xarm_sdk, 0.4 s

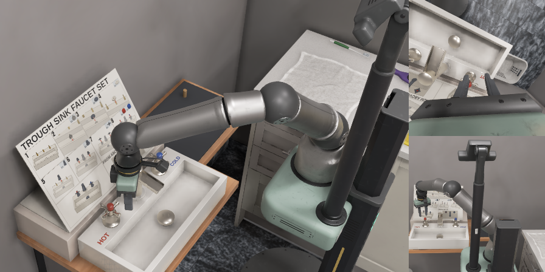R 387 497 229, -1 0 -100, -49 87 0, 36. Camera -207 1254 1382, 33 -64 -69, -85 -52 7
arm.set_servo_cartesian([386.8, 496.8, 228.7, 179.9, -0.5, -150.5])
arm.set_gripper_position(275)

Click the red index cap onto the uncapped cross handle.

finish()
